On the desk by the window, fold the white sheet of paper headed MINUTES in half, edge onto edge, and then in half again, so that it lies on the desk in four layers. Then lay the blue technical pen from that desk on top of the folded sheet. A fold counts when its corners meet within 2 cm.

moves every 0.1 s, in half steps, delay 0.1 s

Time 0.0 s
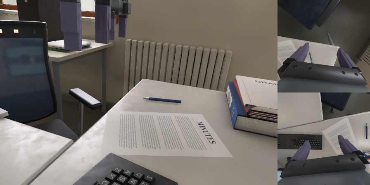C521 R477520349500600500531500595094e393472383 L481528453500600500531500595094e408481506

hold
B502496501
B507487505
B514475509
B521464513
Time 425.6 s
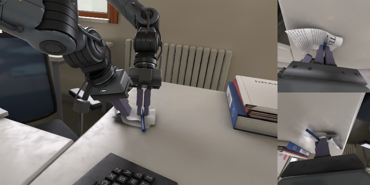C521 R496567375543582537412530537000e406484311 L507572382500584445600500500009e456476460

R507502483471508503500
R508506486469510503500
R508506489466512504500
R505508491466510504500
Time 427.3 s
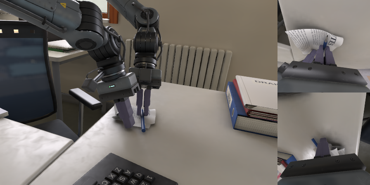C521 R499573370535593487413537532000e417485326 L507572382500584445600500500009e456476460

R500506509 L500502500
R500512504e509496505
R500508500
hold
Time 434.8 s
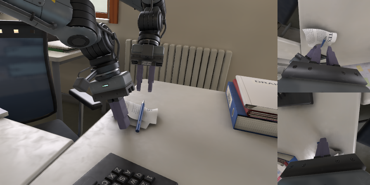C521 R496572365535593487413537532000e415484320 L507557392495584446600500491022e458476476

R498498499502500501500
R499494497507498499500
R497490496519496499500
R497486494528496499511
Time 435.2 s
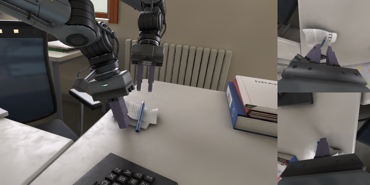C521 R495571365536593492413536533000e414484319 L507557392495584446600500491022e458476476

R494484494534494500500
R495484497541492500523
R495484497546492500500
R493484496546492502536
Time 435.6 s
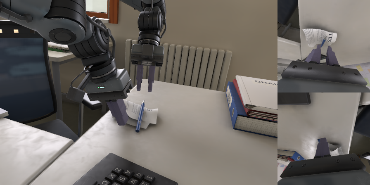C521 R494567364536591519411527537002e408483312 L507557392495584446600500491022e458476476

R494482499548490503500
R495482502548490503524
R495484502544492503500
R495486504541492504513
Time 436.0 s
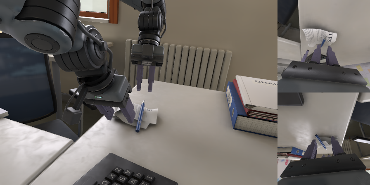C521 R493564364531579552408511538047e405482307 L507557392495584446600500491022e458476476

R494490506535492503500
R497492505529494502500
R498494504517496502500
hold
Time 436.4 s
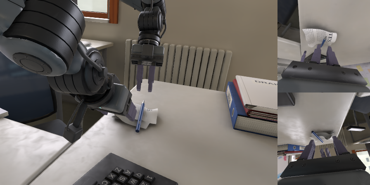C521 R492562364527565571406500535060e408481308 L507557392495584446600500491022e458476476

hold
R500502500
hold
R502500501498500499490 L500500500500500500503
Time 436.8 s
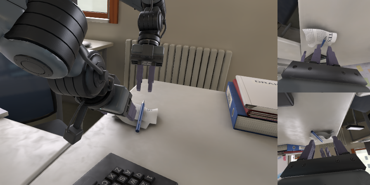C521 R492562365526565572406499534060e409481309 L507557392495584446600500491022e458476476

R506500501496502498500 L493498501501502494500
R512504502495502497480 L486494501502502488507
R519506506490502497500 L475492500503502481500
R527506508488504496475 L471490498503504474503
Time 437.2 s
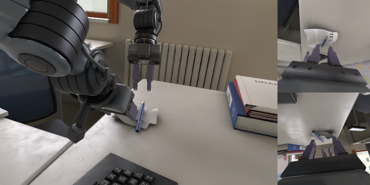C521 R494562365528566570406502535048e409481309 L505556392500585447599493490029e456477480

R532508508486504497500 L466492495505504471500
R533510506484504496490 L462492491505504469503
R535508507484504496500 L462494486506506467500
R535508507484506496490 L463498485508506468504e477508526
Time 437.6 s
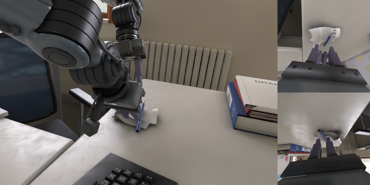C521 R501564367532573561408509537020e413481312 L497554390518585450595472486035e448482489

R534508509486504497500 L463502480510504469500e483508516
R527508508486504497490 L466504479510504469503
R522506505488504496500 L468508476510504469500
R516504504492502498500 L470512475512502470503
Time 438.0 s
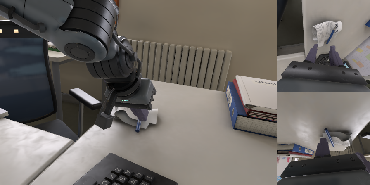C521 R508565369535578552409515539000e417481316 L489554386536582455585452480042e444484493

R509502500 L476518473512502470500
L486520472512502470504
L493524476512502473500
L500524479513502475503
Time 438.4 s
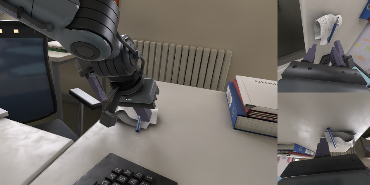C521 R509566369536579550409517539000e418480317 L484558380552576461572436473049e445485487

L508520486511502479500
L507514490508500486500
L505508496504500493500
hold
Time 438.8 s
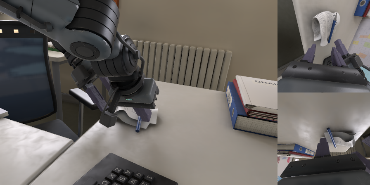C521 R509566369536579550409517539000e418481317 L485563377562571466563430467052e447485477

hold
hold
R503504504
R502508508
R504514514
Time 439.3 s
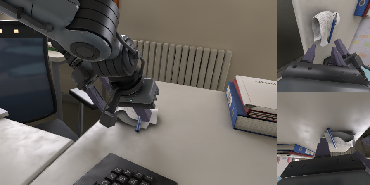C521 R509566369536579550409517539000e418481318 L485563377562571466562429467052e447485476

R504520514
R503524511 L504504502
R502524505 L508508502
R501518503 L512512502
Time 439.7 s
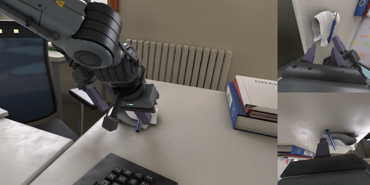C521 R510570372536579550409517539000e421481322 L486563377562571466562429467052e447485476

R502512501 L515514501
L516516500
L515516497500500500497
L511512497
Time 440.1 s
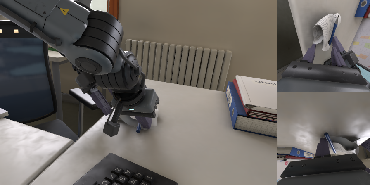C521 R511573372536579550409517539000e422481324 L489566378562571466562429467052e446485475

L505508498
hold
hold
hold
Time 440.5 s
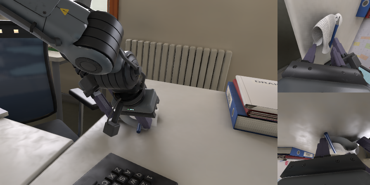C521 R511573372536579550409517539000e422481324 L490568377562571466562429467049e446485474

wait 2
L500498500501496503500
L497496501502492505500
L493492501504486509500
L492488502506480515500
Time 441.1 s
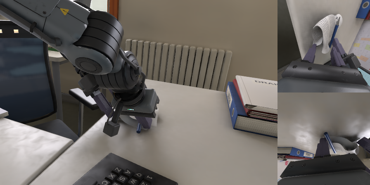C521 R511573372536579550409517539000e422481324 L490568377562572469565431468049e446486474

L494486499505476516500
L495488497506476515500
L496490495506480510500
L497494496503486506500
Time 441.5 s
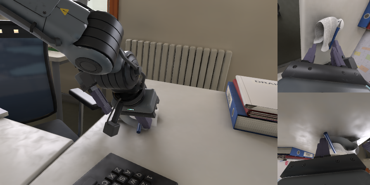C521 R511573372536579550409517539000e422481324 L489565377557580482576440477049e442488470

hold
L500498500502498501500
hold
L500500500
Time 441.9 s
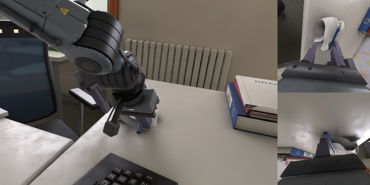C521 R511573372536579550409517539000e422481324 L489564377556582487580443481049e441489468

hold
hold
L504502497500498500500
L506504497500496500500
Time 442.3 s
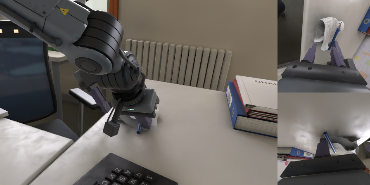C521 R511573372536579550409517539000e422481324 L489564377556582487580443481049e441489468

L509508496500494500500
L513512498500494500497
L514514496500492500500
L511514497500492500500
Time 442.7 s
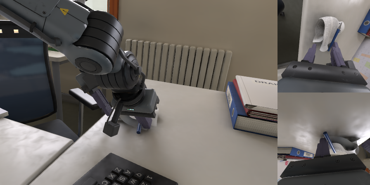C521 R511573372536579550409517539000e422481324 L491566376556582489580443484049e441489464

L508510498498494499500
L504506500
L502502501500498500500
hold
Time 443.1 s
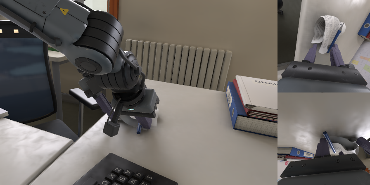C521 R511573372536579550409517539000e422481324 L493568376557582491581442488046e440488461

L500500500
L500502500500500500490
hold
hold
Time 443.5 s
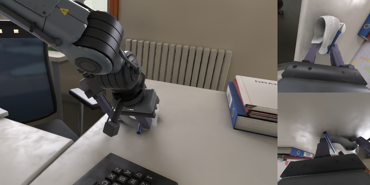C521 R511573372536579550409517539000e422481324 L493568376557582492581442489046e440488461

hold
L500500500500500500490
hold
hold
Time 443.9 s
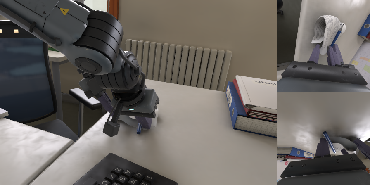C521 R511573372536579550409517539000e422481324 L493568376557582492581442489026e440488461

hold
hold
hold
L497500501501500498490
L496502503499500497490
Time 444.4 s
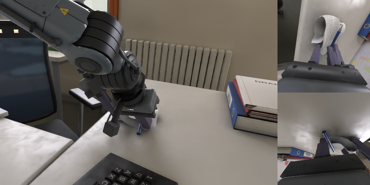C521 R511573372536579550409517539000e422481324 L493568376557582492581442489026e440488461

L497502501499500497490
L496504503500500496500
L497502501498500495500
L497502501498500495492
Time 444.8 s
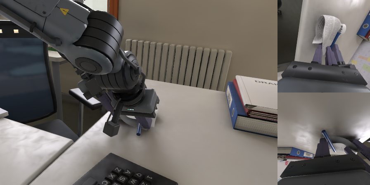C521 R511573372536579550409517539000e422481324 L492569376560580491579440489016e440488461

L499502502499500497492
L497502501500500500497
hold
hold
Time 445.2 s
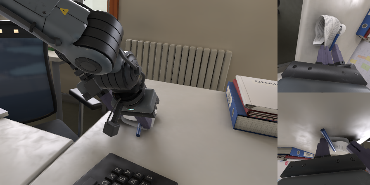C521 R511573372536579550409517539000e422481324 L492569376561579491578438489002e441488461

hold
hold
hold
hold
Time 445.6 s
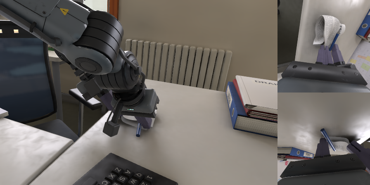C521 R511573372536579550409517539000e422481324 L492569376561579491578438489002e440488461

hold
hold
hold
hold
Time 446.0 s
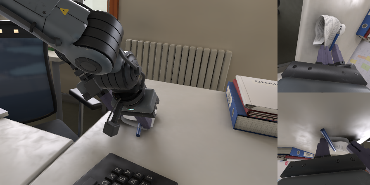C521 R511573372536579550409517539000e422481324 L492569376561579491578438489002e440488461

hold
hold
hold
hold
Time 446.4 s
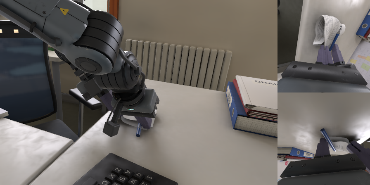C521 R511573372536579550409517539000e422481324 L492569376561579491578438489002e440488461

hold
hold
hold
hold
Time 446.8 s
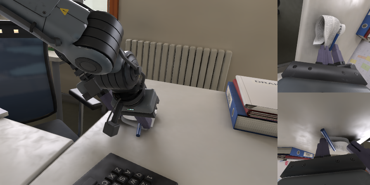C521 R511573372536579550409517539000e422481324 L492569376561579491578438489002e440488461

hold
hold
hold
hold
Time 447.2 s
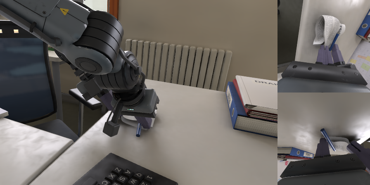C521 R511573372536579550409517539000e422481324 L492569376561579491578438489002e440488461

hold
hold
hold
hold
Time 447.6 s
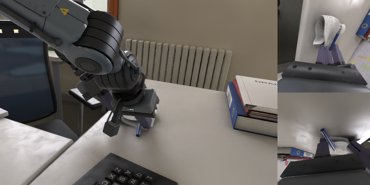C521 R511573372536579550409517539000e422481324 L492569376561579491578438489002e440488461

hold
hold
hold
hold
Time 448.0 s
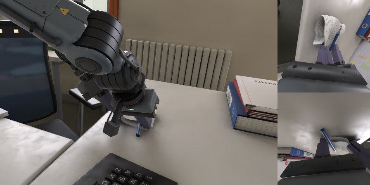C521 R511573372536579550409517539000e422481324 L492569376561579491578438489002e440488461

hold
hold
hold
hold
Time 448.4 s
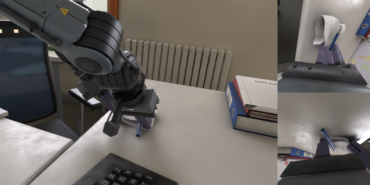C521 R511573372536579550409517539000e422481324 L492569376561579491578438489002e440488461

hold
hold
hold
hold
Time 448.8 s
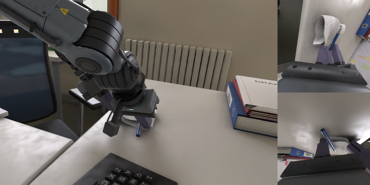C521 R511573372536579550409517539000e422481324 L492569376561579491578438489002e440488461

hold
hold
hold
hold
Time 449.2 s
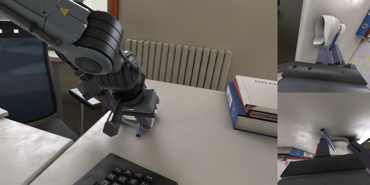C521 R511573372536579550409517539000e422481324 L492569376561579491578438489002e440488461

hold
hold
hold
hold
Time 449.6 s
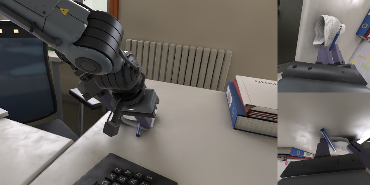C521 R511573372536579550409517539000e422481324 L492569376561579491578438489002e440488461

hold
hold
hold
hold
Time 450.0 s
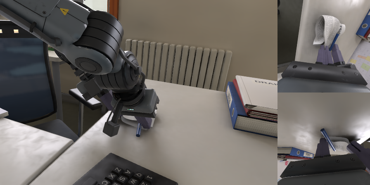C521 R511573372536579550409517539000e422481324 L492569376561579491578438489002e440488461

hold
hold
hold
hold
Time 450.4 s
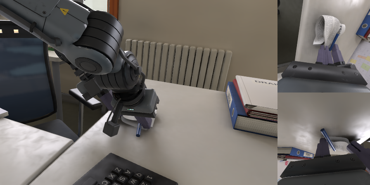C521 R511573372536579550409517539000e422481324 L492569376561579491578438489002e440488461

hold
L497500501500502496500
L496498500499504488500
L493498501497506480500
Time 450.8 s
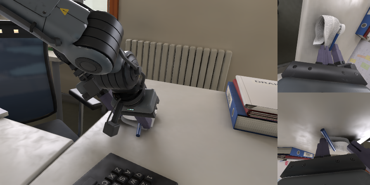C521 R511573372536579550409517539000e422481324 L492569376563577490576436488002e441488461

L492498502496506478500
L491498504495508475500
L489498503495508472500
L488498505495508472500
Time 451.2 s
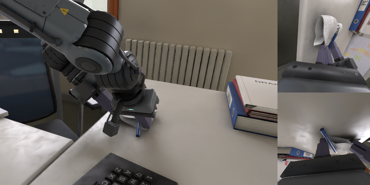C521 R510573372536579550409516539000e422481324 L490569376575564484563423487002e443486460

L487498502495508472500
L489496503494508474500
L487494502493510476500
L487496502493510476500
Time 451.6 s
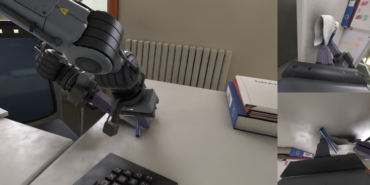C521 R510573372536579550409516539000e422481324 L489568377585547476545412487002e442486455

L486496501493508476500e455518478
L485496499492508477500e446520482
L487496500493508483500e450520487
L495496502496506486500e460514490
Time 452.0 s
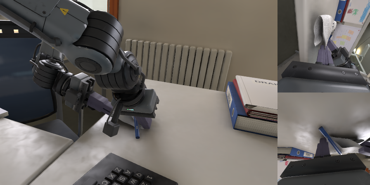C521 R510573372536579550409517539000e422481324 L486567377590530467528405490002e434490451

L496498503497504489500
hold
hold
hold
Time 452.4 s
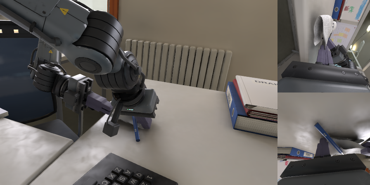C521 R510573372536579550409517539000e422481324 L485567377590524465522403491002e427492450

hold
hold
hold
hold
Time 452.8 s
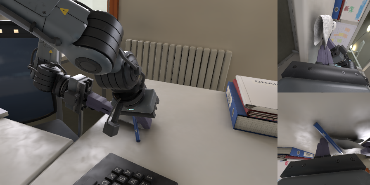C521 R511573372536579550409517539000e422481324 L485567377590524465522403491002e427492450

hold
hold
hold
hold
